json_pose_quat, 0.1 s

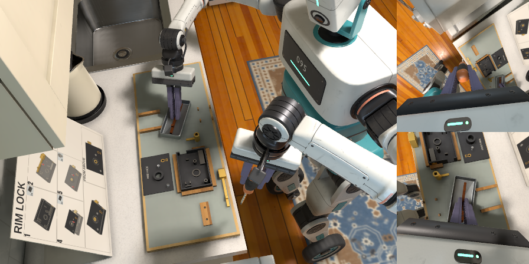R 467 -195 951, 21 34 -92, 85 -53 0, 7. L 384 222 1165, 12 -12 -99, 80 -57 17, 28. Base. Camera 565 574 1932, -12 -56 -82, -94 34 -9
{"right": {"position": [0.467, -0.195, 0.951], "rotation": [0.100, -0.857, -0.474, -0.177], "gripper": 0.007}, "left": {"position": [0.384, 0.222, 1.165], "rotation": [0.082, 0.887, 0.454, 0.026], "gripper": 0.028}, "base": [0.000, 0.000, 0.000]}

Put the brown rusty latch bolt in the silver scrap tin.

{"right": {"position": [0.467, -0.195, 0.948], "rotation": [0.099, -0.857, -0.474, -0.177], "gripper": 0.024}, "left": {"position": [0.383, 0.222, 1.165], "gripper": 0.000}}
